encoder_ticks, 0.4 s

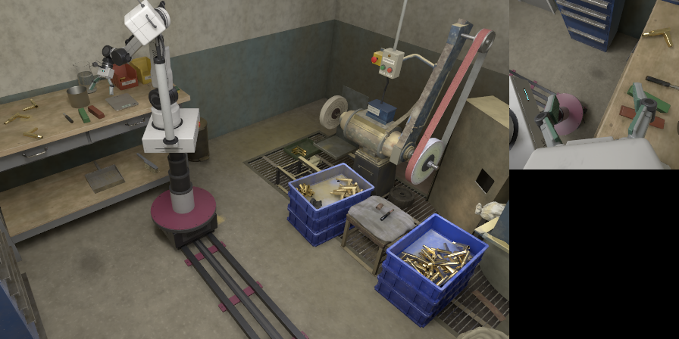R joints 33 -4 129 37 95 79, 424 -75 1129, 26 55 -79, 93 -36 5, 126. Torso joints 363. Base. Camera -451 2126 2179, -2 -80 -60, -100 2 1
2421,2004,3512,2472,3124,2945,126,363,0,0,2048

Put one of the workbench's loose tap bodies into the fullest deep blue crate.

2406,2024,3510,2452,3119,2891,126,363,0,0,2048
